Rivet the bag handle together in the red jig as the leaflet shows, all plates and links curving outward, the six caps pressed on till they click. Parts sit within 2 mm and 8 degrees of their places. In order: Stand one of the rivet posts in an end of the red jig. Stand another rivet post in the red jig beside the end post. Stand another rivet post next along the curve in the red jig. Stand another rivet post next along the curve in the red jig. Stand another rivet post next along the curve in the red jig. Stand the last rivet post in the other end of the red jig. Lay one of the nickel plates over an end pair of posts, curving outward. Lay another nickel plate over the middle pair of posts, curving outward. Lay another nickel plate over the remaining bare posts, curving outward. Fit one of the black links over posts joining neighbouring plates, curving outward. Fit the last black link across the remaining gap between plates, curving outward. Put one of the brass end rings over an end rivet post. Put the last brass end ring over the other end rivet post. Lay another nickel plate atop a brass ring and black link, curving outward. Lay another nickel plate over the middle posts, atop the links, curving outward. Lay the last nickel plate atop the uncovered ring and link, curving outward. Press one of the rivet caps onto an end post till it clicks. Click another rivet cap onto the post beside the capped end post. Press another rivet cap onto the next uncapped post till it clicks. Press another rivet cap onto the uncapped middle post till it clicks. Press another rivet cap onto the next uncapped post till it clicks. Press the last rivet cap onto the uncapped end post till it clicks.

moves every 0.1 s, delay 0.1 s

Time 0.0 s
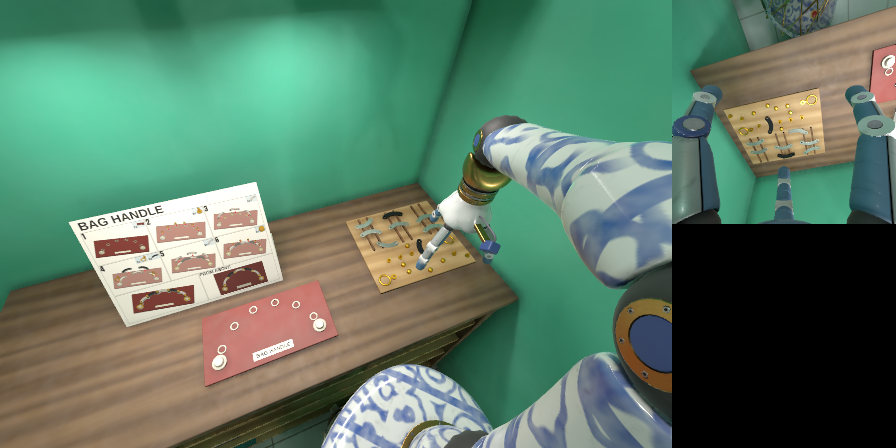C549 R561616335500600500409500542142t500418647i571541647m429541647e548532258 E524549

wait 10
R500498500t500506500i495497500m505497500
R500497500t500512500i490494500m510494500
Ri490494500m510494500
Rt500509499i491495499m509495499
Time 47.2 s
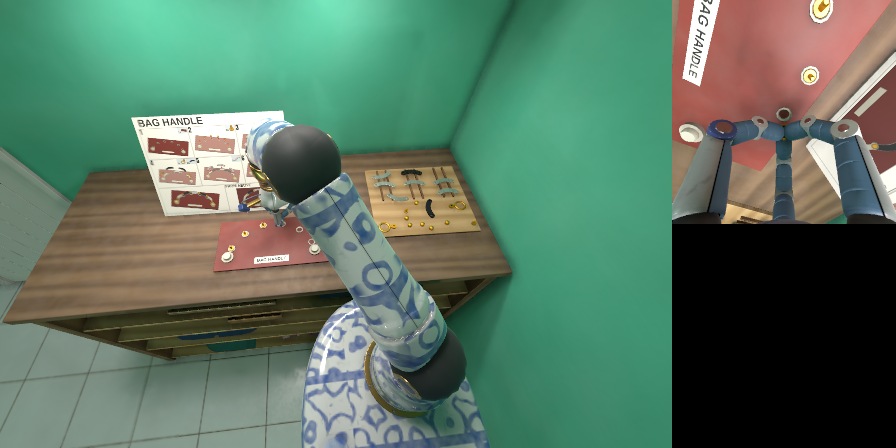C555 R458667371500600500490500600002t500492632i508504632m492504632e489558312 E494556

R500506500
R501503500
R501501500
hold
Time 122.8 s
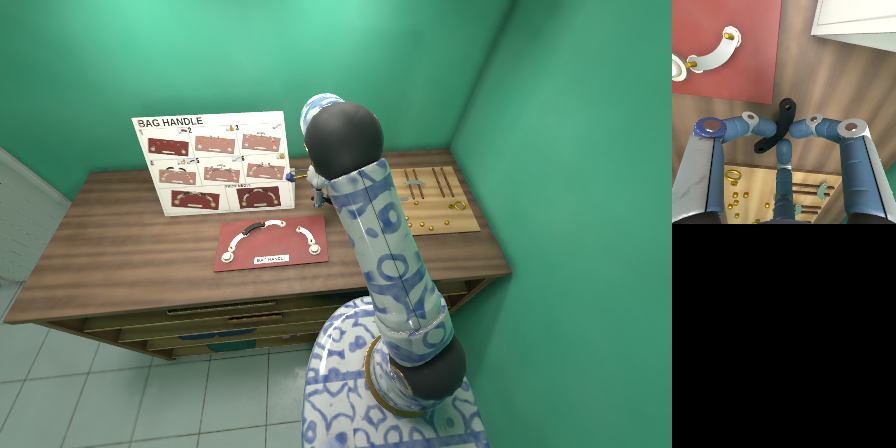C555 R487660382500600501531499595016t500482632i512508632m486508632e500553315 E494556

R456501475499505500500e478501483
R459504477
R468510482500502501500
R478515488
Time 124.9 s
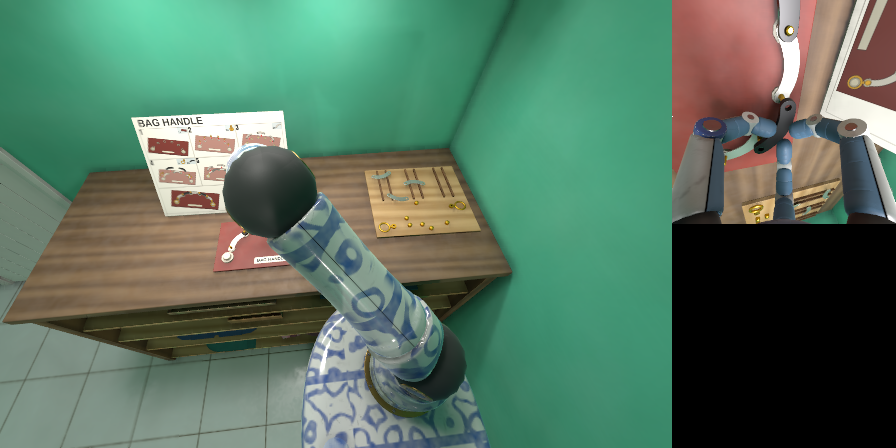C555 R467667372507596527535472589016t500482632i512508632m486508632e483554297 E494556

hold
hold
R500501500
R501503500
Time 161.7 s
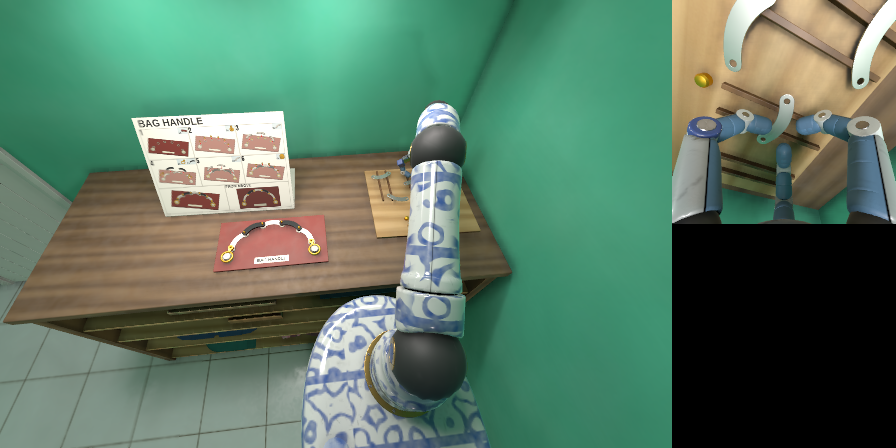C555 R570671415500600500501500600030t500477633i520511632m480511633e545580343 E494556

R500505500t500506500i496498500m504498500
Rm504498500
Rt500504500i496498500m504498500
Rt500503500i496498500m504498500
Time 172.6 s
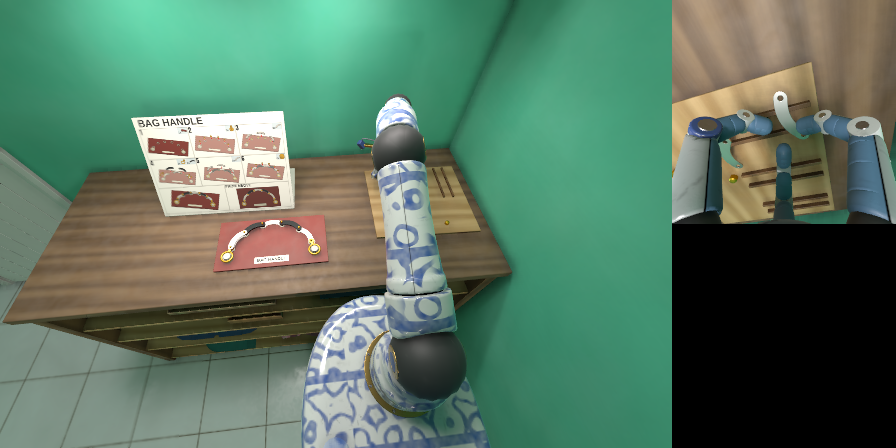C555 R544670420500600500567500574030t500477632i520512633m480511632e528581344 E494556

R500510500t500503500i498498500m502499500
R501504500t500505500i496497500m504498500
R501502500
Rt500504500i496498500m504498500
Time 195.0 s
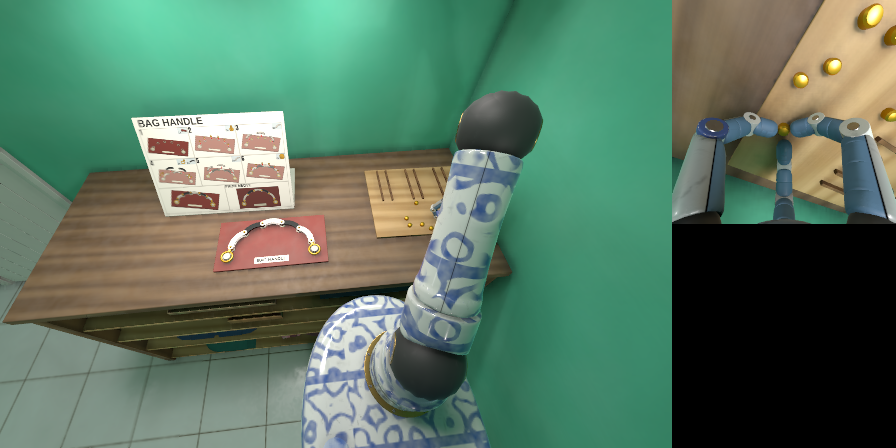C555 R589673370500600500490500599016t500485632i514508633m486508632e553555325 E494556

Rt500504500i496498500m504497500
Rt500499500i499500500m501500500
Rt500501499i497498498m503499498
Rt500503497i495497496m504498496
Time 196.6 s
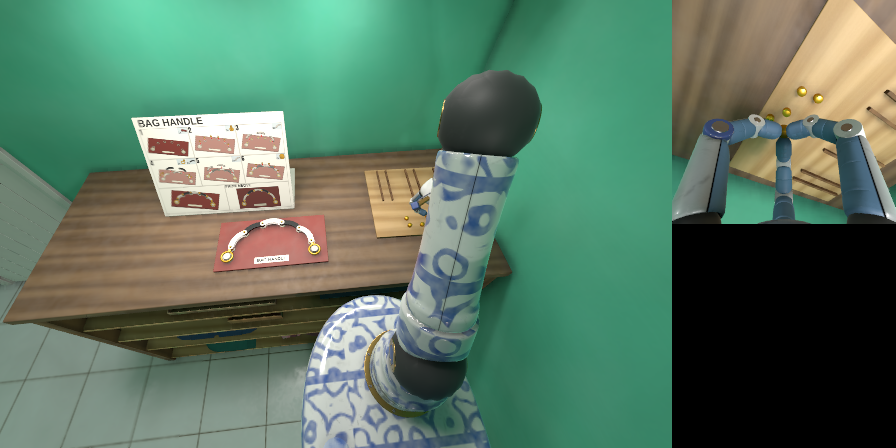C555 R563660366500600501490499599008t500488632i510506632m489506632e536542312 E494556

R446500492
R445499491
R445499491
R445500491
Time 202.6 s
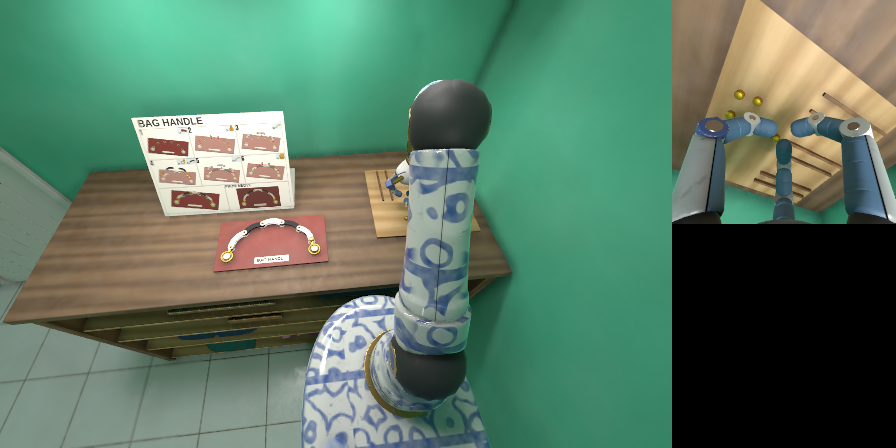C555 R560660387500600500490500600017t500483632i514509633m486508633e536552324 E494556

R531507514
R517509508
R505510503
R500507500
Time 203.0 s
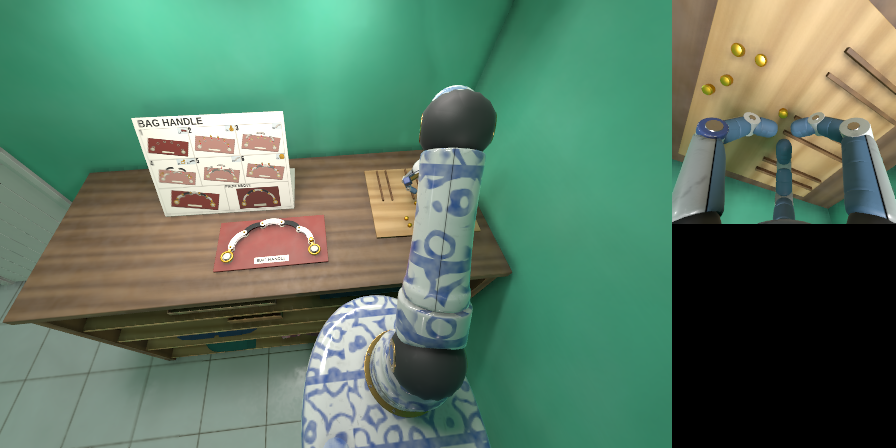C555 R569663391500600500490500600017t500483632i514509633m486508633e541557329 E494556

R500503499500499500500
hold
R500500500500500500500
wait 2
R500505500
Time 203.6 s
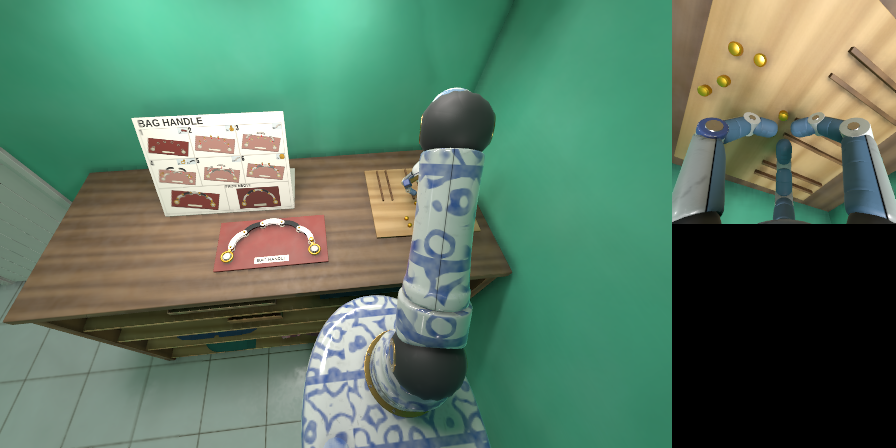C555 R569664391500600500490500599017t500483632i514509633m486508633e541557329 E494556

R500510500
R500515500
R500518500
R500515500
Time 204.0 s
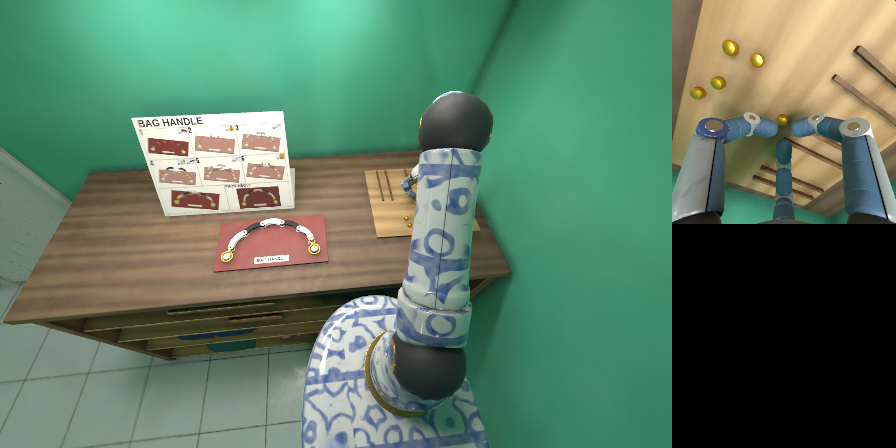C555 R569669391500600500490500599017t500483632i514509633m486508633e542560332 E494556

R500509500t500503500i498498500m502499500
R500505499t500505500i496497500m504498500
R500502500t500505500
Rt500504500i495498500m504497500
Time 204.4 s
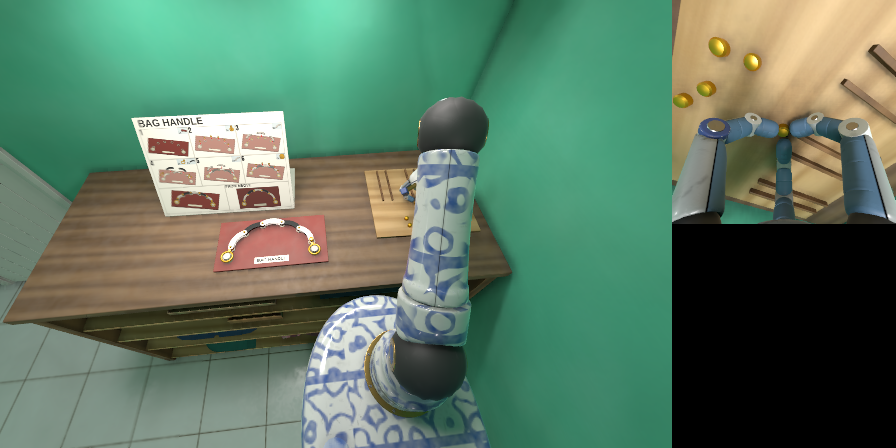C555 R569673391500600500490500599012t500487632i512507633m488507633e542561333 E494556

R500500500t500502500i495498500m504497500
Rt500499500i499500500m501500500
Rt500502498i497498497m503498497
R500500500t500503497i495497495m505497495
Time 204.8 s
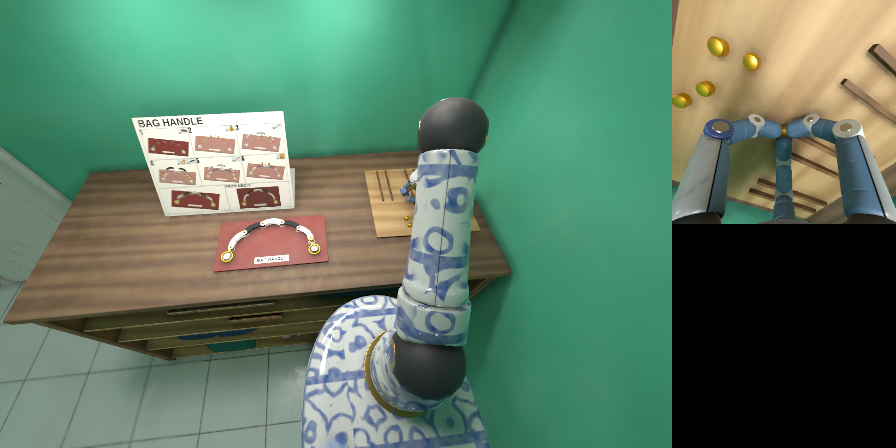C555 R569673391500600500490500599008t500488633i510506633m489506633e542561332 E494556

R500493500i495498496m505497496
R500485500t500504498i495497496
R498478499m506497496
R493474498t500505497i494496495m507497495
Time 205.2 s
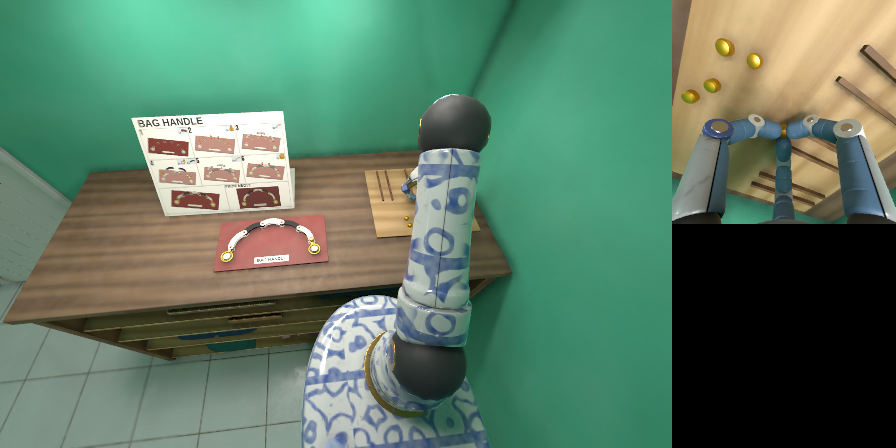C555 R568668391500600501490499599008t500488632i510506633m489506633e541558330 E494556

R481477495i493496495m508496495
R468483491
R458490489
R452494487
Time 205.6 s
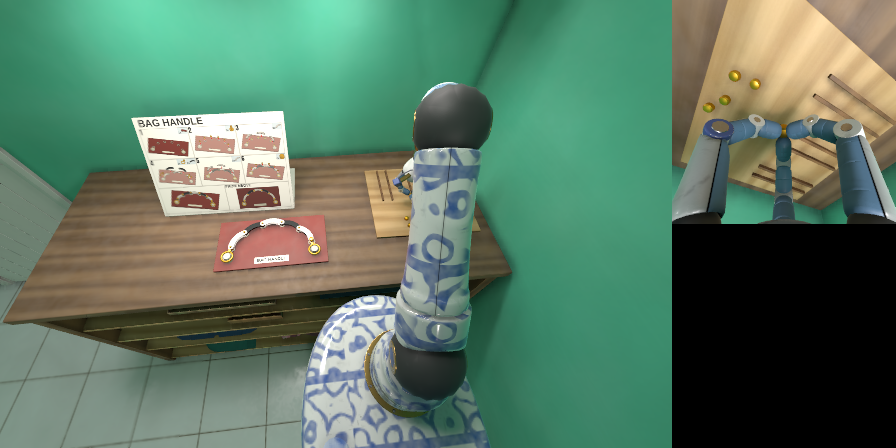C555 R556660388500600501490499599008t500488632i510506632m489506633e535551324 E494556

R449497485
R447499485
R445500485
R445500485
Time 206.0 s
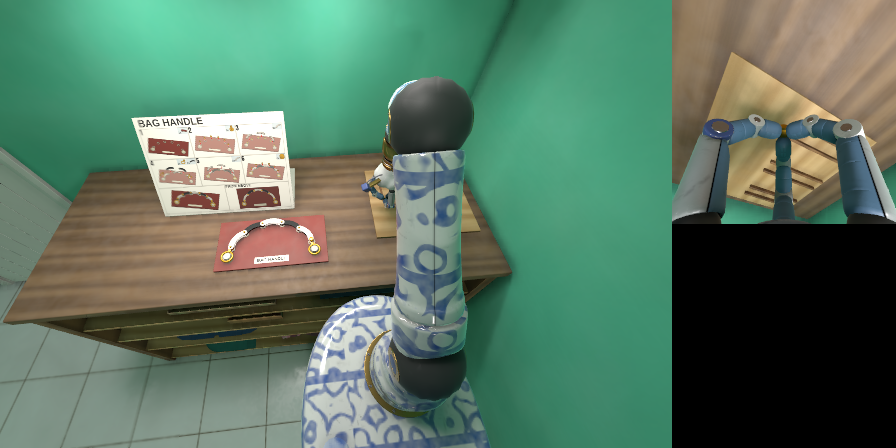C555 R533659382500600501490499599008t500488632i510506632m489506633e524547318 E494556

R446500484
R446500484
R445500485500501500500
R445500485e475500489
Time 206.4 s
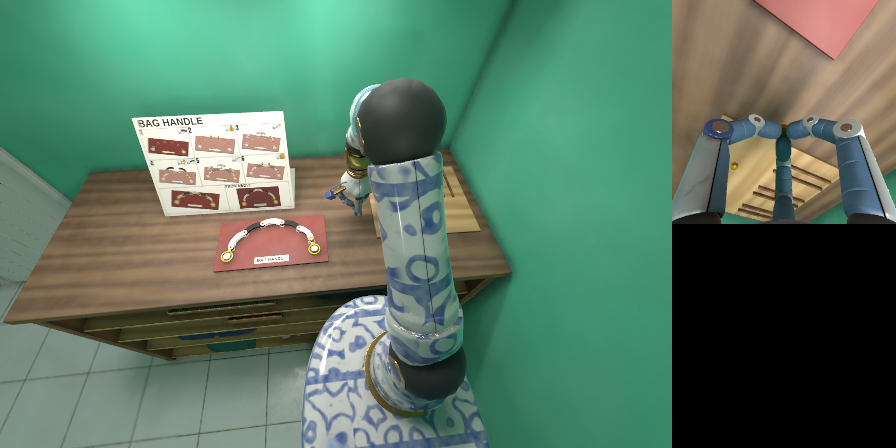C555 R509660375500600501491499600008t500488632i510506632m489506633e515545313 E494556

R446499485e475501489
R446500485
R448501485
R451502486i494496496m509497495
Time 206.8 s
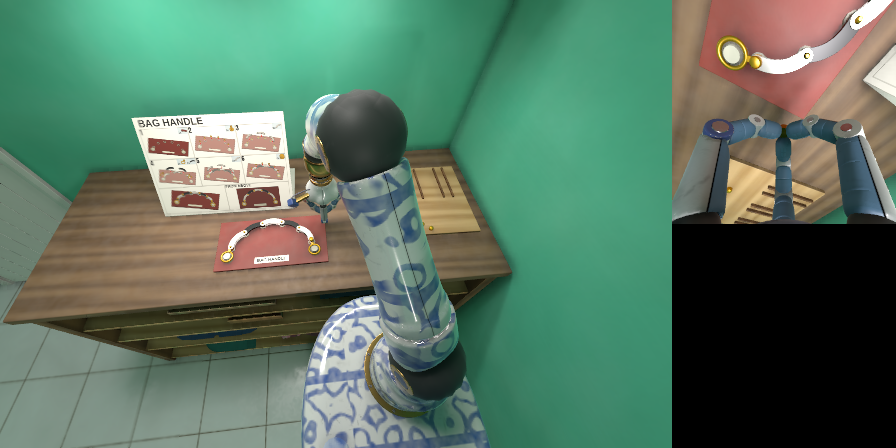C555 R486660369500600501491499600008t500488632i510506632m489506633e504546309 E494556

R459506488
R469510491
R483511495
R495510498500500501500
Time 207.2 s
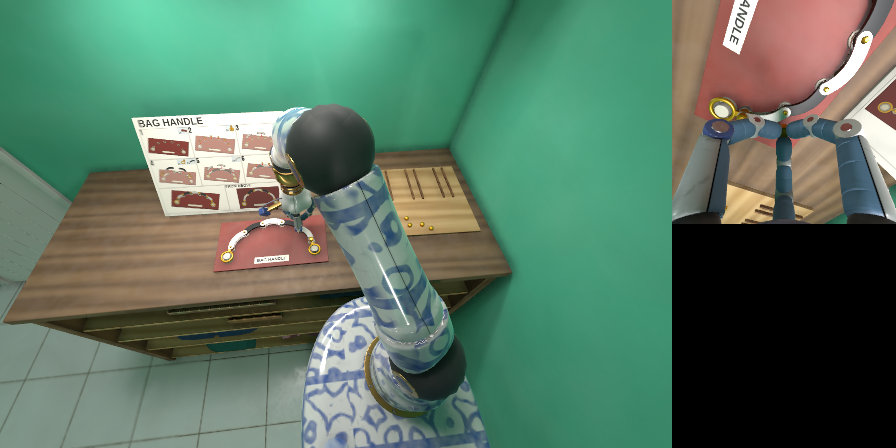C555 R473663365500600501491499600008t500488633i510506633m490506633e498549308 E494556

R500507500
R501504500
R500501500
hold
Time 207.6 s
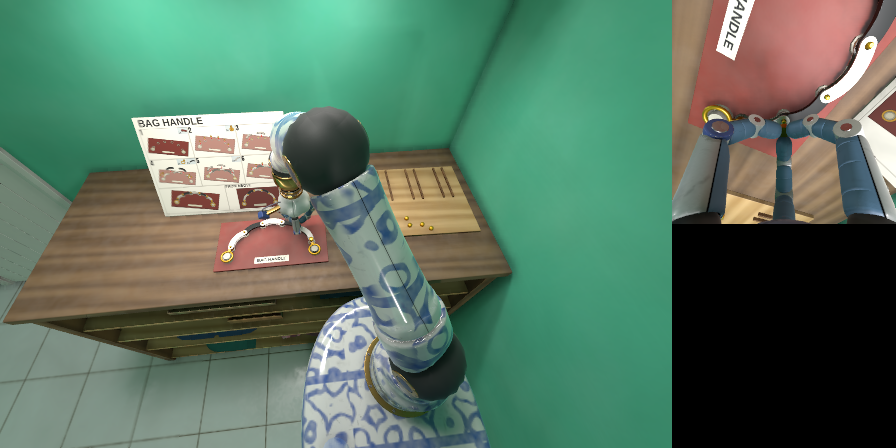C555 R472666365500600501491499600008t500488633i510506633m490506633e497550309 E494556

hold
R500504500
R500508501
R500508501
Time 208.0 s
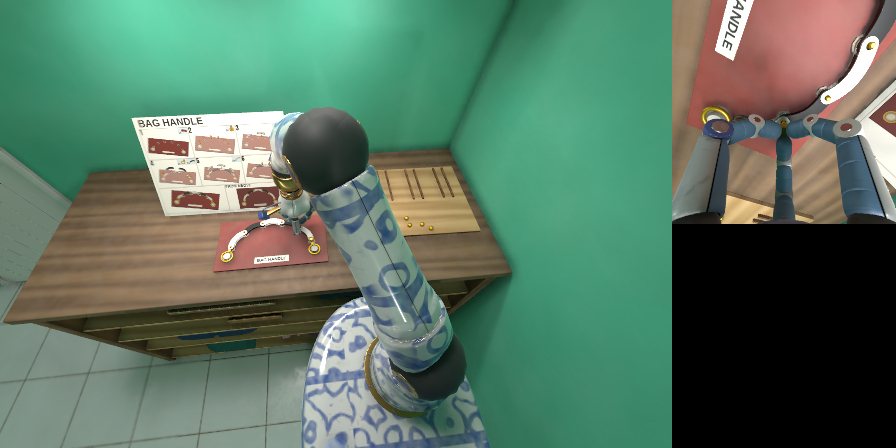C555 R472667366500600501491499600008t500488633i510506633m490506633e497551310 E494556

R500505500
R500504499
R500504500
hold
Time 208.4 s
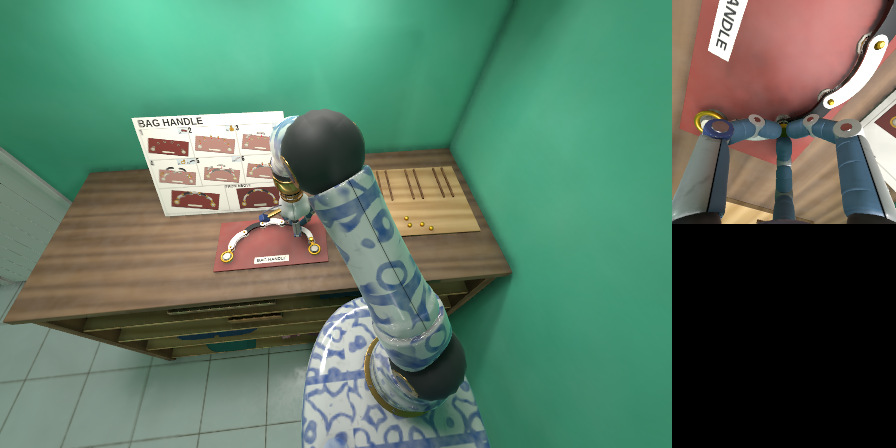C555 R472669365500600501491499600008t500488632i510506633m490506633e496552311 E494556

hold
R501503500t500507495i492494494m510496493
R501505500t500511491i486491488m515493487
R500507500t500514489i482489484m519490483
R500508500
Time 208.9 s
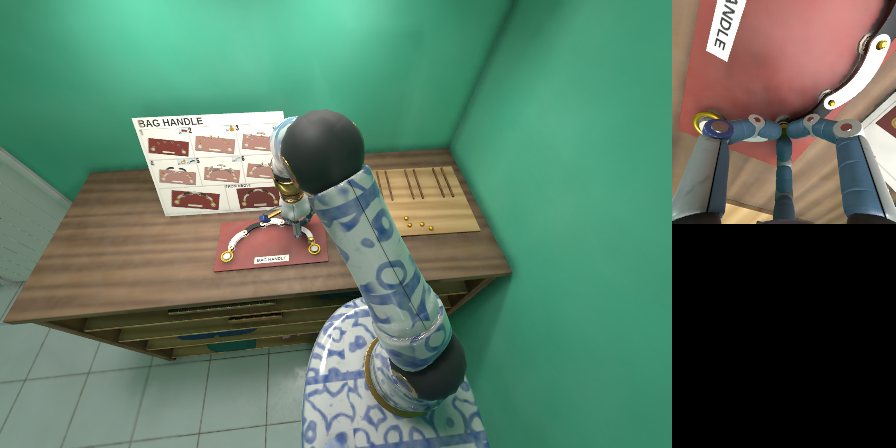C555 R472670366499600501491499600008t500488632i510506632m489506632e496552311 E494556

Rm519490484
Rt500514491i482489484m519489484
hold
hold
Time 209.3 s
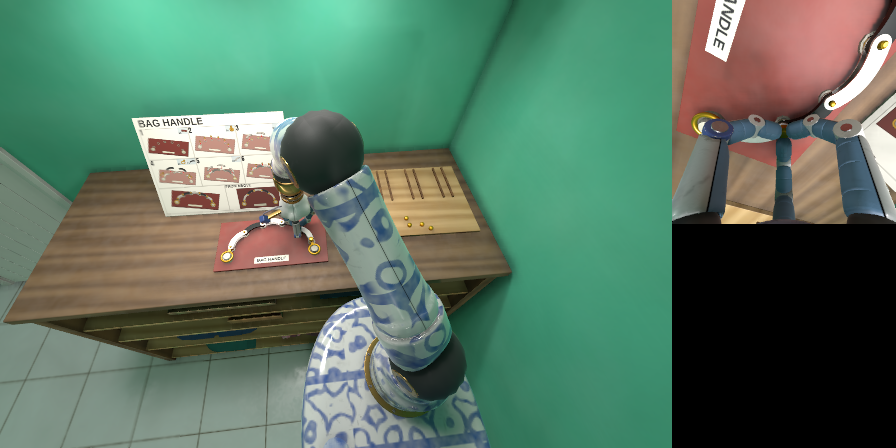C555 R472670366499600501491499600008t500488632i510506632m489506632e496552311 E494556

R501503500t500507496i490494493m511494493
R501500500t500500499i500499500m501500500
Rt500499500i501500500m500501500
R500499500t500498500i502501500m499501500
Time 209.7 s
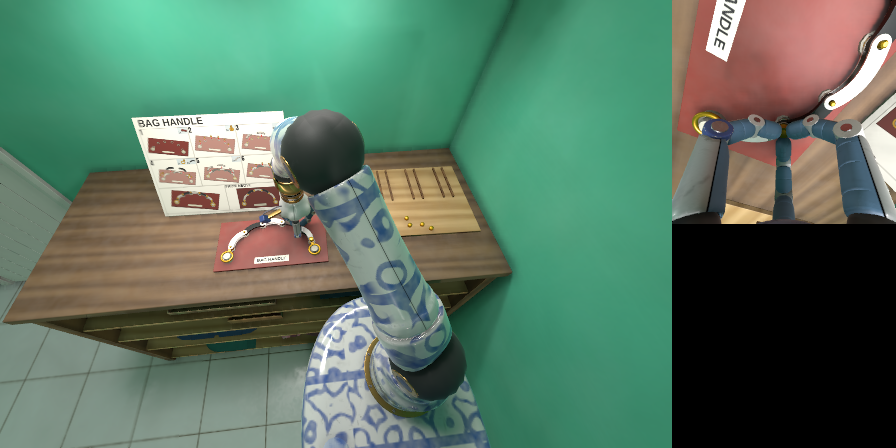C555 R472670365499600501491499600009t500488632i510506632m489506632e496552311 E494556

R500492500t500497500i502502500m498502500
R502484501t500499500i500501500m499500500
R512478501t500497500i503502500m497502500
R524478501
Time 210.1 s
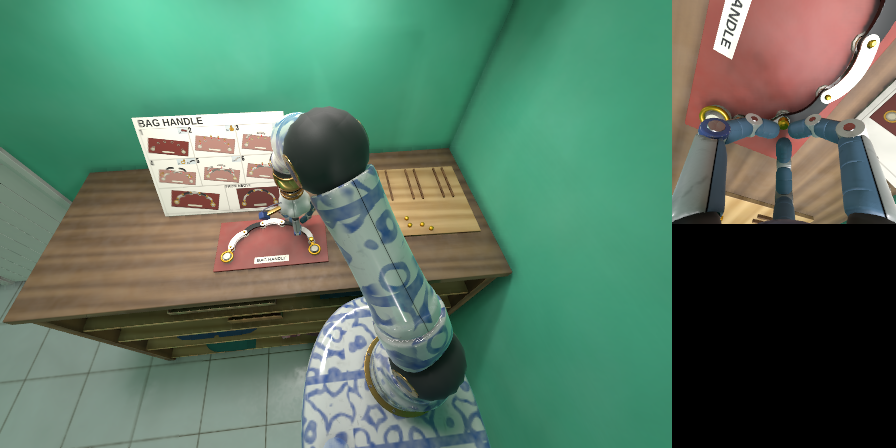C555 R474664366499600501491499600013t500485632i511507632m487507632e499549308 E494556

R537484502500499500500t500498501i503501500
R546492502
R552497503499499500500
R555498503499499499500
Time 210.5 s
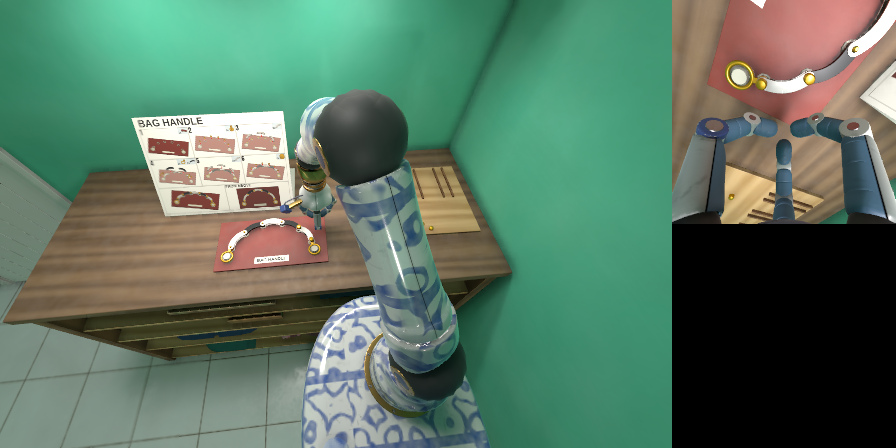C555 R493660366499600501490499599018t500483633i514508632m485508632e509543307 E494556

R557499503500498499500
R557500503
R557500503500499499500
R557500503499499499500e519499504
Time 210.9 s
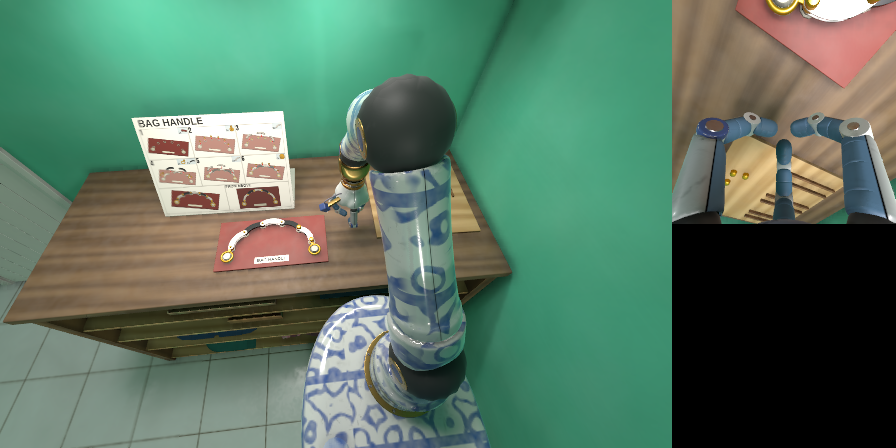C555 R517659367499600501487499599018t500483633i514508632m485508633e519541308 E494556

R557500503499498500500e519500505
R557500503
R557500503500499499500
R556500503500499499500
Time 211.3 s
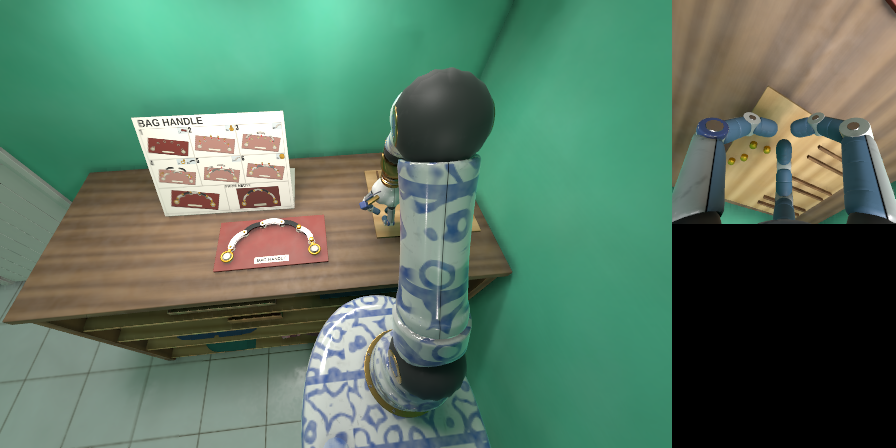C555 R542659368499600500485500599018t500483633i514508632m485508633e529541311 E494556

R556501503500499499500
R554502503500499499500
R546505502
R535507501501499499500
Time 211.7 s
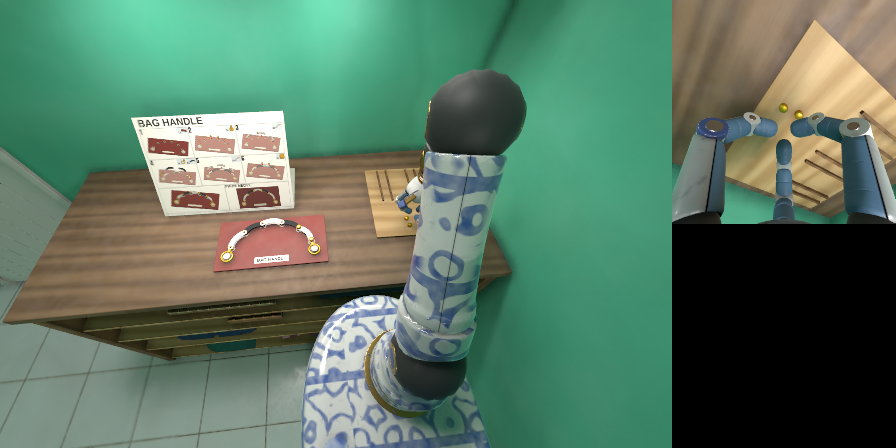C555 R564660369500600500484500599018t500483633i514508632m485508633e538544315 E494556

R519509501
R506510500
R500507500500500500500
R500504500
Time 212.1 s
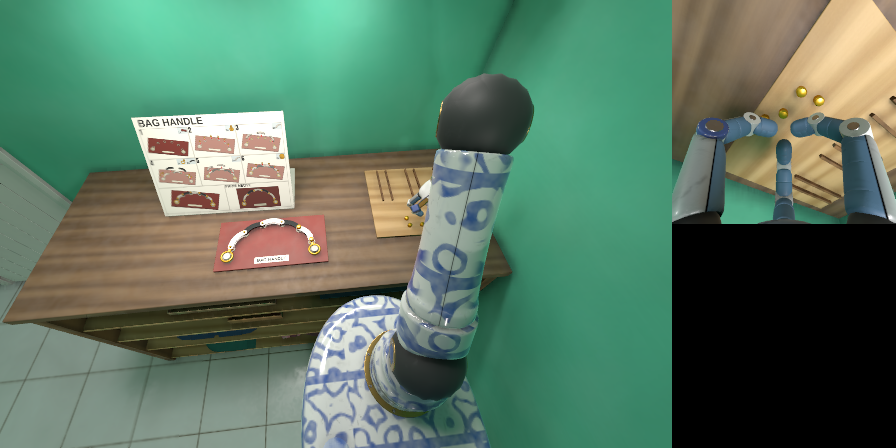C555 R569664369500600500483500599018t500483633i514508632m485508633e541546317 E494556

hold
hold
hold
R500505500
R500510500
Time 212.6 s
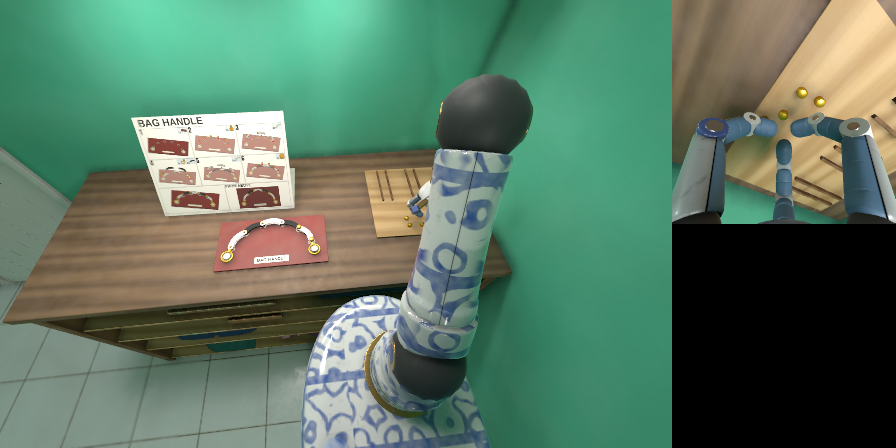C555 R570665369500600501483499599018t500483633i514508632m485508633e541547318 E494556

R500515499
R500518499
R499515500
R499509500t500503500i498499500m502499500
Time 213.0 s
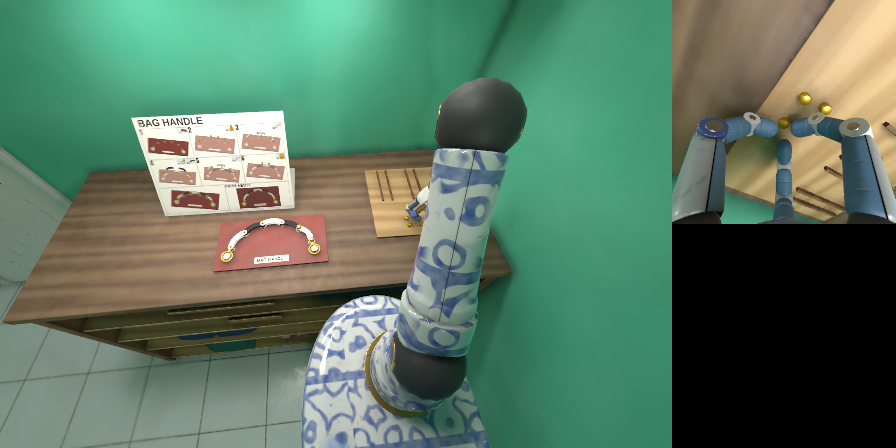C555 R569671369500600500483500599018t500483633i514508632m485508633e543550322 E494556

R500504500t500506500i496497500m504498500
R501502500
Rt500505500i496497500m504497500
Rt500502500i498499500m504497500
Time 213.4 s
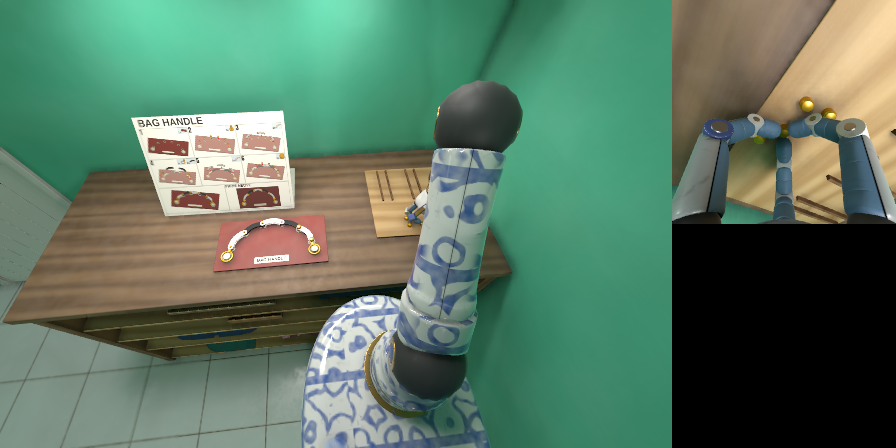C555 R569673369500600500483500599010t500488633i511506633m488507633e543550322 E494556

Rt500501499i498499499m502499499
Rt500503497i495497496m504497496
R500499500
R500493500
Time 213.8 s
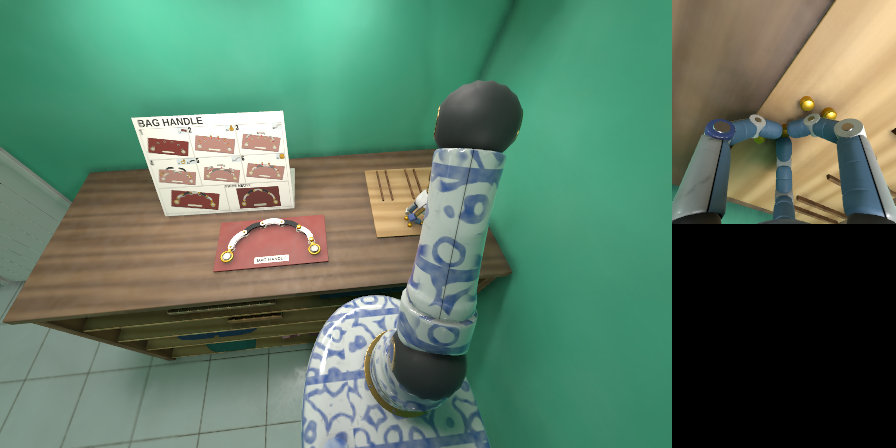C555 R569673369500600500483500599008t500489633i511506633m489506633e543550322 E494556

R499485500m505498497
R498478500t500504497i494497496m506498496
R494475500i494496496
R482477500
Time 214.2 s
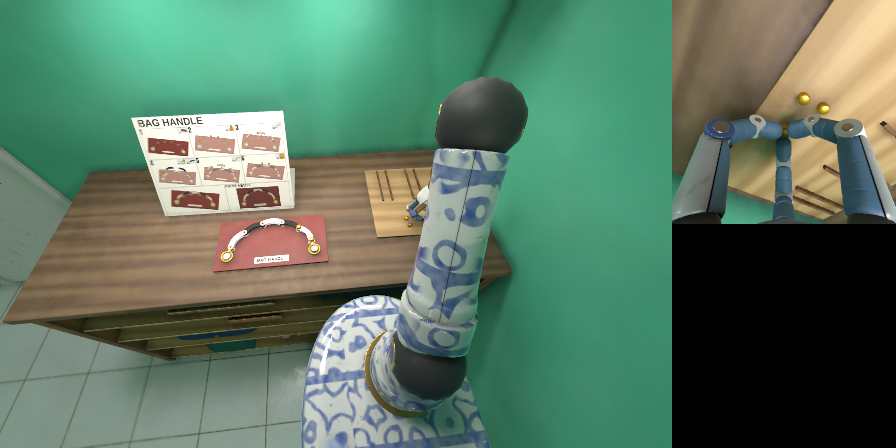C555 R569666369500600501483499599008t500489632i511506633m489506632e541546317 E494556

R469482500
R457489501499501500500
R450495500
R446498500500501500500
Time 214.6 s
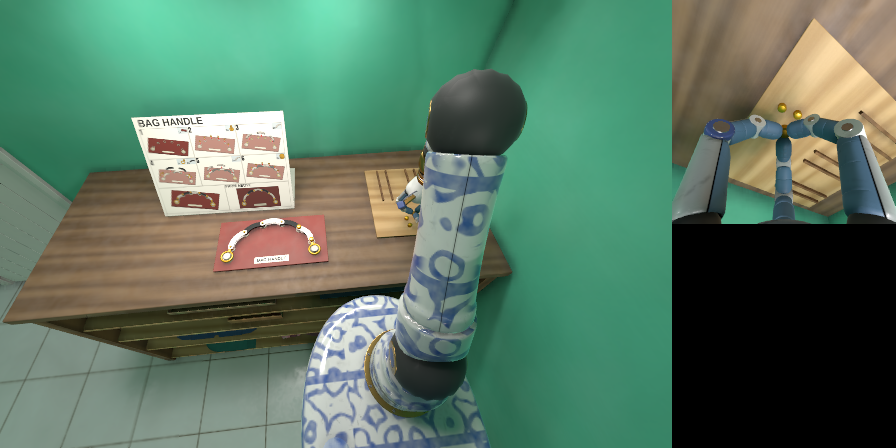C555 R554660370500600500484500599008t500489632i511506633m489506632e533542313 E494556

R445499500500501500500
R444500500500501501500i493495494m507497495
R443500500500502501500t500505497e474501496
R443500500
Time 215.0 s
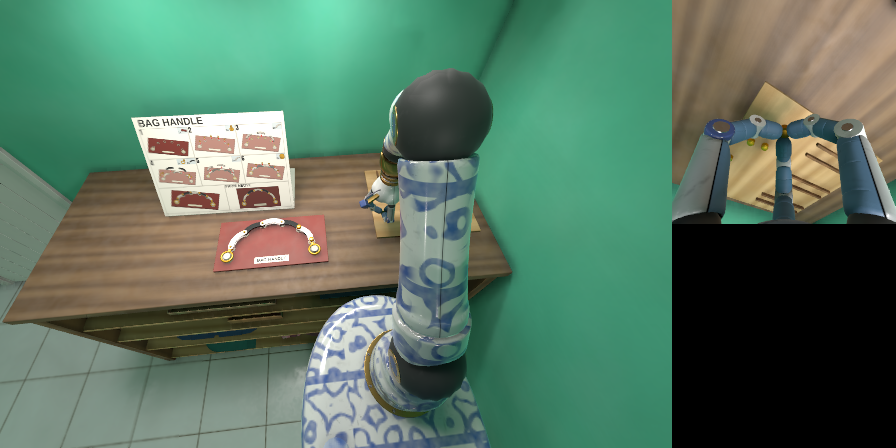C555 R530659370500600500486500599008t500489632i511506633m489506632e522542310 E494556

R443500500500501500500
R444500500
R444500500500501501500
R444500501
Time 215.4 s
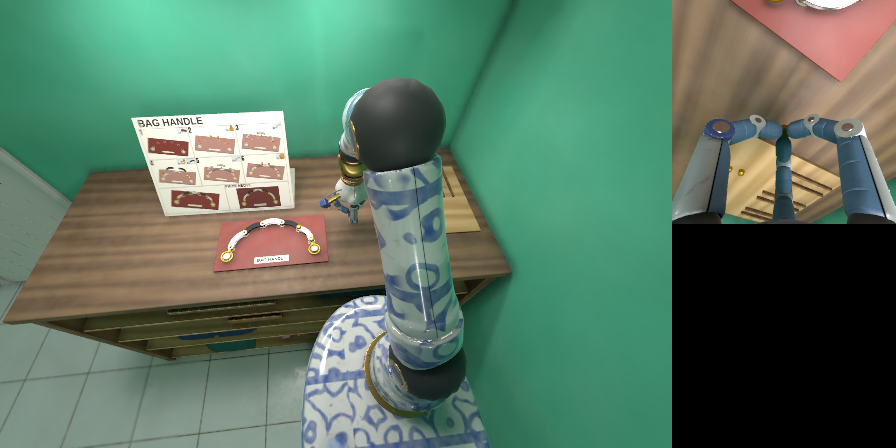C555 R506659370500600500487500599008t500489632i511506632m489506632e512544310 E494556

R444500500500501501500
R444500500500502501500
R444500500
R446501500
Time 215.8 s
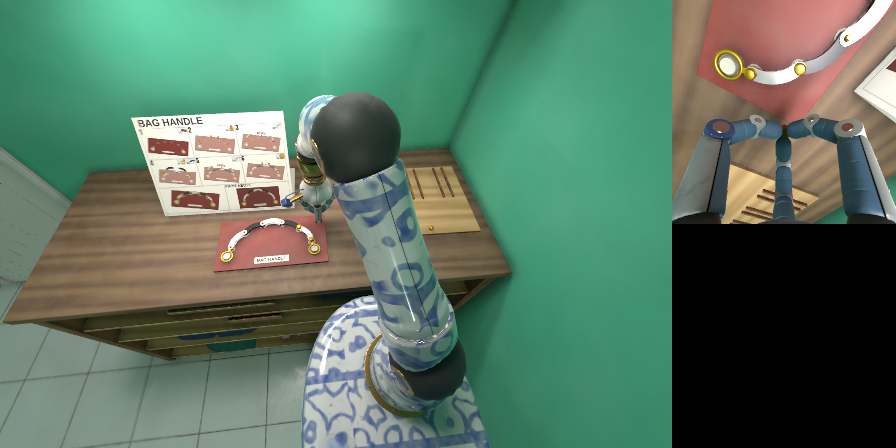C555 R482659371500600500490500599008t500489632i511506632m489506632e501549310 E494556

R450502500500501500500
R457506500
R467509500
R482511500501500501500m508498496
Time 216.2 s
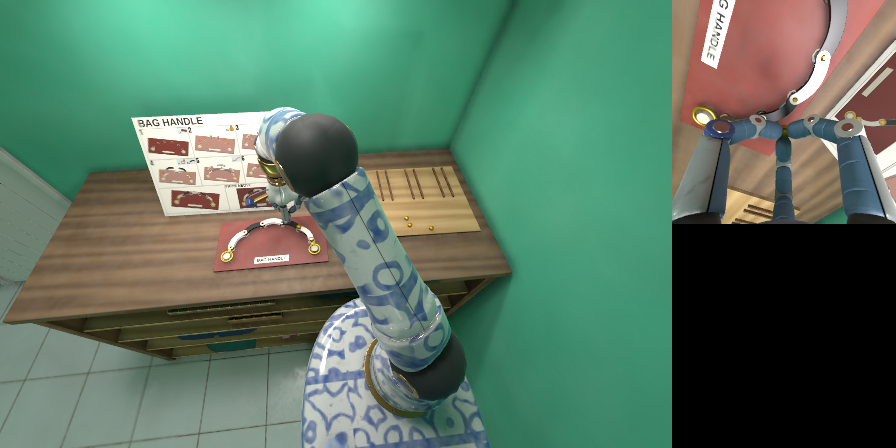C555 R461661371501600499491501600008t500489632i511506632m489506632e492555311 E494556

R494510500
R500507500
hold
R501501500
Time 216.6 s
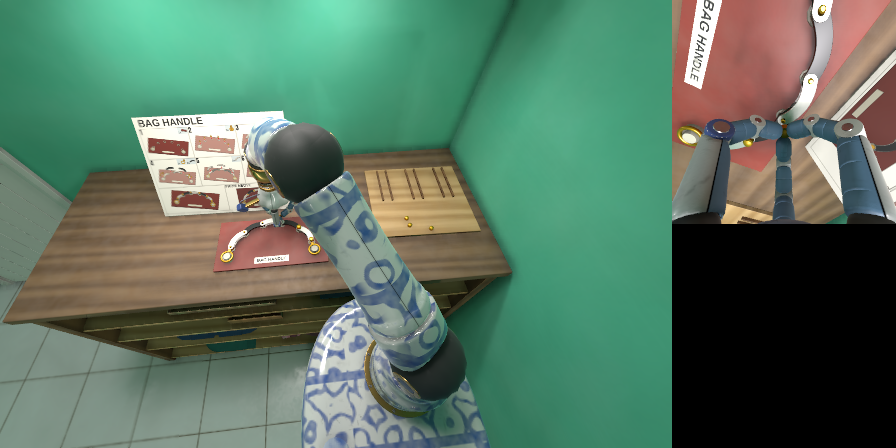C555 R458665371500600500491500600008t500489632i511506632m489506633e490557312 E494556

hold
hold
hold
R501504500
R501509499
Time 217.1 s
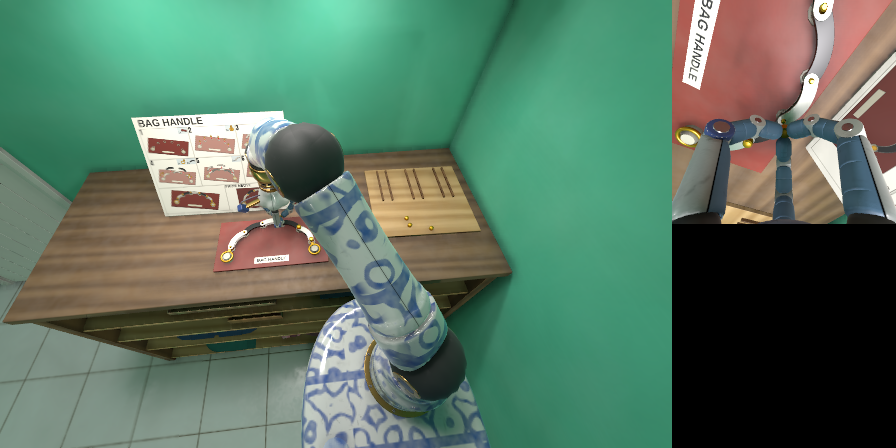C555 R458665371500600500491499600008t500489632i511506632m489506633e490557312 E494556

R501509499
R500506499
R500504500
R500504500
